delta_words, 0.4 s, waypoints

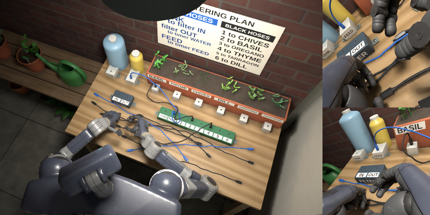R -191 1405 566, -81 52 29, 35 2 94, 28, tips 15 25 124, 24 68 125, 6 68 125, -10 40 66, -21 39 60. L -270 1496 599, 0 100 0, -37 0 -93, 10, tips 18 -29 106, 18 -65 107, 6 -43 74, -10 -40 66, -21 -39 60. Base. Camera 2372, -1 91 42, 100 2 0

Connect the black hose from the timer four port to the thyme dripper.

R open 1t500500500i500500500m500500500r500500500l500500500 L right 2 down 31 cw 1t500500500i500501499m500500500r500500501l500500500 B500500500
